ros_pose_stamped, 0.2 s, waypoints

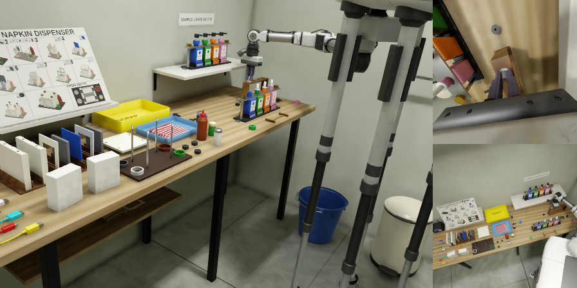R 827 183 142, 0 0 -100, 87 48 0, 10. Base. Camera -1062 1085 581, 86 -34 -38, -33 -94 8
pose: {position: {x: 0.8275, y: 0.1834, z: 0.1421}, orientation: {x: -0.508, y: -0.861, z: -0.001, w: 0.002}}
gripper: {position: 0.0105}
base: {forward: 0.0000, left: 0.0000, turn_left: 0.000}

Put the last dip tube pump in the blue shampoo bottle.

pose: {position: {x: 0.8274, y: 0.1834, z: 0.1476}, orientation: {x: -0.507, y: -0.862, z: -0.002, w: 0.002}}
gripper: {position: 0.0003}
base: {forward: 0.0000, left: -0.0001, turn_left: 0.000}
